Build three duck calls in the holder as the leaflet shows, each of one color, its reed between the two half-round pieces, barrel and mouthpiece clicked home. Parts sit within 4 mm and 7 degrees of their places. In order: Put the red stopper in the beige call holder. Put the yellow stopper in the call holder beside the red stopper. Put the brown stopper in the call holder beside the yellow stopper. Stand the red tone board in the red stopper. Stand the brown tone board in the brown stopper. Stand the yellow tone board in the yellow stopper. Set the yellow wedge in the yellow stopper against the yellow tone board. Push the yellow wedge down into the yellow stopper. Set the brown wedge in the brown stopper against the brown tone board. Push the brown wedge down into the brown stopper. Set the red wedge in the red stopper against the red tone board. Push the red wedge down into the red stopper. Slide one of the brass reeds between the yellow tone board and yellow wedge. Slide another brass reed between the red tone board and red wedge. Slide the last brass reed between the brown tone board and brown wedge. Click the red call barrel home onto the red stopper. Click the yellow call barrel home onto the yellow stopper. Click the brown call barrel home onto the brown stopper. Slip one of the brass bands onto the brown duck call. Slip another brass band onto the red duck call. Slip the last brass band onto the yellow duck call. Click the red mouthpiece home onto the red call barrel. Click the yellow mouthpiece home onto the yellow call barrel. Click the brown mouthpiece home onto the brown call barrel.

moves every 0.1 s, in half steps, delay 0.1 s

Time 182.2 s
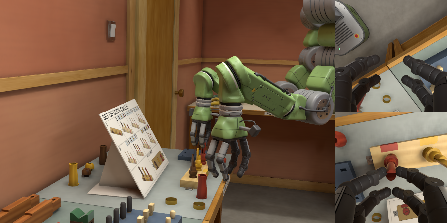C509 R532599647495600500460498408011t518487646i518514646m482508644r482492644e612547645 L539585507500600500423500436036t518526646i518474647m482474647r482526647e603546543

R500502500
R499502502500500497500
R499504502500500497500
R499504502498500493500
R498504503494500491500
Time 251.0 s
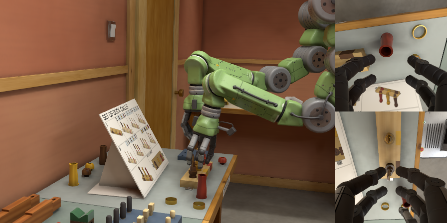C509 R527582609501600499596498473015t518485647i518515647m482515647r482485647e598533631 L525595569480598506463498407050t519533647i518467647m482467646r482533646e611552550

R539484610498516499500 L502520507505482504500
R541488609501518498500i500499500 L502506501
R544492609501518498500
R544496609501518498500
R544502609501518498500
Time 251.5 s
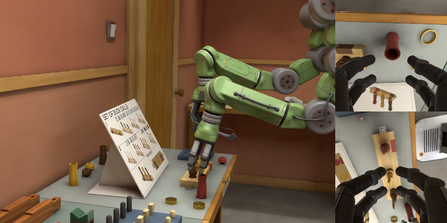C509 R537578638501600497591498459014t518485647i518515647m482515647r482485647e610535642 L525599570478597506474500404050t519533647i518467647m482467646r482533646e613553549

R547504609501518498500
R547500609503518500500
R545496607504518501500
R544494606504518501500e523488519
R543492608503516500500
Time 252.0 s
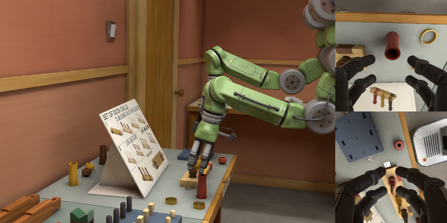C509 R548578666500600498583499445014t518485647i518515647m482515647r482485647e620536649 L525599570478597506474500404050t519533647i518467647m482467646r482533646e613553549

R541492607503514500500
R537496599503512500500
R528504577503510500500
R519512551503506500500
R511510525
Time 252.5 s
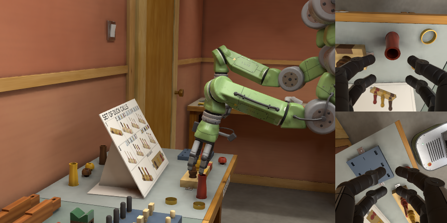C509 R556578690500600499577499436014t518485647i518515647m482515647r482485647e622533654 L525599570478597506474500404050t519533647i518467647m482467646r482533646e613553549

hold
hold
hold
hold
R503500500
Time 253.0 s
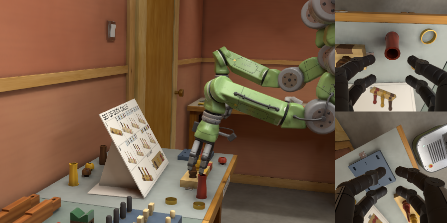C509 R557579692500600500576500435014t518485647i518515647m482515647r482485647e622534655 L525599570478597506474500404050t519533647i518467647m482467646r482533646e613553549

R501500498
hold
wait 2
L500514497t500499500i500501500m500501500r500499500
L500532497t500492499i500512498m500512498r500488498
L498550499t500498500i500502500m500502500r500498500
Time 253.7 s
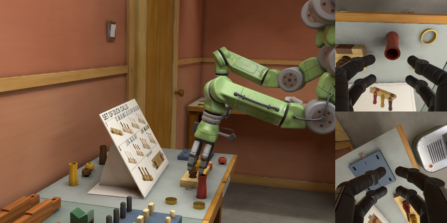C509 R557579692500600500576500435014t518485647i518515647m482515647r482485647e622534655 L525600570478597506474500404050t519533647i518467647m482467646r482533646e613553549

L501560498t500492498i500511498m500511498r500490498
L501564498500500500500t500502501i500497501m500497501r500503501
L501562498
L501550498t500504501
L504536498
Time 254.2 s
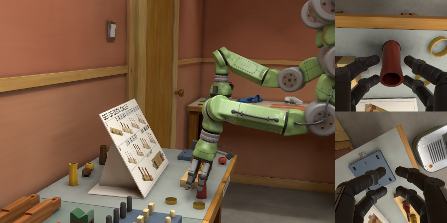C509 R557579692500600500576500435014t518485647i518515647m482515647r482485647e622534655 L525616570478597506474500404040t519529647i518473646m482473646r482528646e614555549

L503518500
Lm500499500
Li500499500
hold
Lt500497500i500503500m500503500r500498500
Lt500492500i500508500m500509500r500492500
Lt500488500i500512500m500512500r500488500
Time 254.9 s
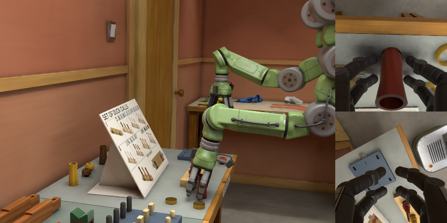C509 R557579692500600500576500435014t518485647i518515647m482515647r482485647e622534655 L525620570478597506474500404043t519530647i518471646m482470647r482529646e614555549

Lt500488500i500512500m500512500r500488500
Lt500497499i500503499m500504499r500497499
Lt500493497i500511496m500509497r500492497
Lt500487494i500520492m500515493r500485493
Lt500484494i500523491m500518492r500482493
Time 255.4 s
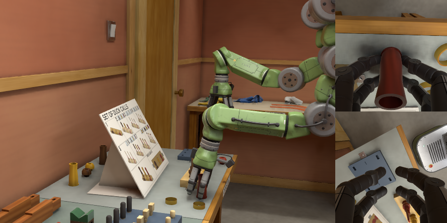C509 R557579692500600500576500435014t518485647i518515647m482515647r482485647e622534655 L525620570478597506474500404027t519521647i518478647m482483646r482517645e614555549

L501496498t500485495i500522492m500511495r500488496
L503478502t500490497i500515495m500499501r500501501
L507456510t500492498i500512497m500496502r500504502
L516440532
L530434554500502500500t500491497i500513496m500499500r500501500
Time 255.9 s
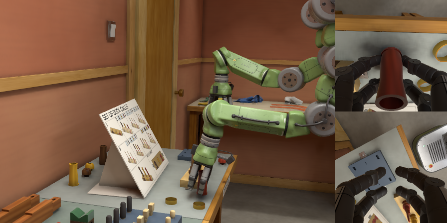C509 R557579692500600500576500435014t518485647i518515647m482515647r482485647e622534655 L525618570478597506474500404026t519521647i518479646m482493642r482507642e614555549

L536436573503508500500t500489496i500516495m500503499r500498499
L537440584504514498500t500487496i500518494m500505498r500495498
L533446591504518498500t500486495i500521492m500507497r500493497
L528452594503522500500t500484494i500523491m500507497r500493497
L516458601503524500500t500483493i500525490m500509496r500491496
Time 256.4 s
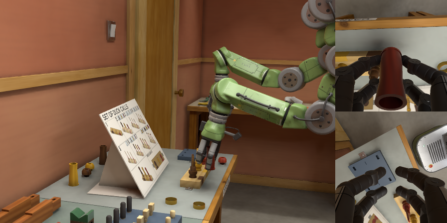C509 R557579692500600500576500435014t518485647i518515647m482515647r482485647e622534655 L533600590479597509466501406026t519520647i518479647m482494642r482507642e614553549

L506462604503522500500m500508496
L499470606501522498500r500492496
L495478608500520500500
L494482610499518502500t500485494i500523491m500506497r500494497
L495486608497514500500t500483494i500525490m500508497r500492497
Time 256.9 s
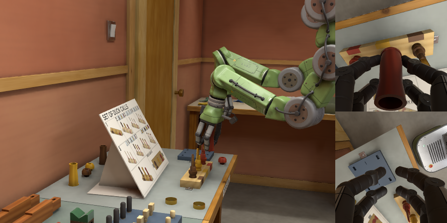C509 R557579692500600500576500435014t518485647i518515647m482515647r482485647e622534655 L535592617481597513448501415025t519520646i518479647m482495641r482506642e602551560

L498490605
L498496598500504500500m500508496r500492496
L499504576
L499510552
L501508523
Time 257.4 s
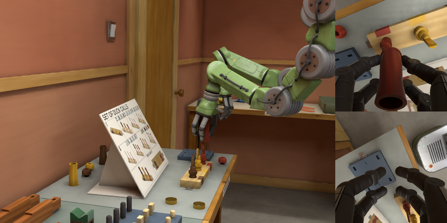C509 R557579692500600500576500435014t518485647i518515647m482515647r482485647e622534655 L533590642481598512442499419025t519520647i518479647m482495642r482506642e592546577

L500502503
Lt500486495i500522492m500504498r500495498
Lt500491497i500515495m500498501r500502501
Lt500492497i500512496m500496501r500504501
Lm500497501r500504501
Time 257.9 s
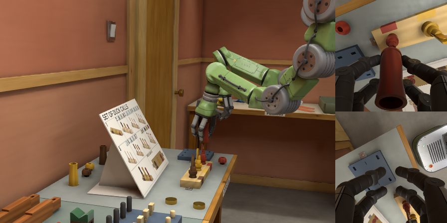C509 R557579692500600500576500435014t518485647i518515647m482515647r482485647e622534655 L533591647481597513442500419025t519520647i518479647m482494642r482507642e591545579

hold
L501500496
hold
hold
hold
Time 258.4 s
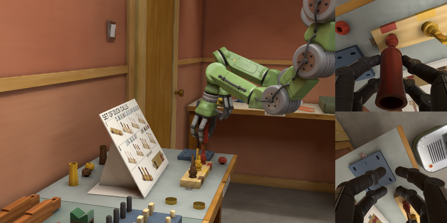C509 R557579692500600500576500435014t518485647i518515647m482515647r482485647e622534655 L533592647481597513442500419026t519521647i518479647m482491643r482510643e591545578

L501512498500500503500
L500528500501500506500
L501544498
L500552497
L500550497t500491497i500513496m500501500r500499500
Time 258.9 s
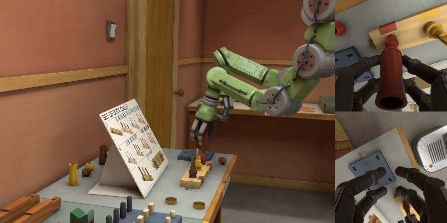C509 R557579692500600500576500435014t518485647i518515647m482515647r482485647e622534655 L533597647479597513442499419026t519521647i518479647m482491643r482510643e592546577

L500538497t500489496i500516495m500503499r500496499
L501520498t500487496i500518494m500505498r500494498
Lt500492497i500512496m500499500r500501500
Lt500491497i500513496m500498501r500501501
Lt500489497i500516495m500501500r500499500
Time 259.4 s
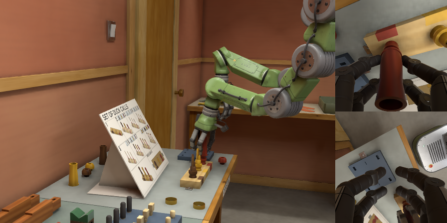C509 R557579692500600500576500435014t518485647i518515647m482515647r482485647e622534655 L533605647479597513442499419026t518521647i518479647m482493642r482508643e592547577

L502502497t500485495i500521492m500507497r500493497
L502506497t500476489i500534484m500519489r500481489
L502512497t500466482i500545472m500530479r500470479
L502516497t500465480i500547469m500530478r500470478
L504518495500500497500t500464480i500548469m500530478r500469478
L505522494498500496500
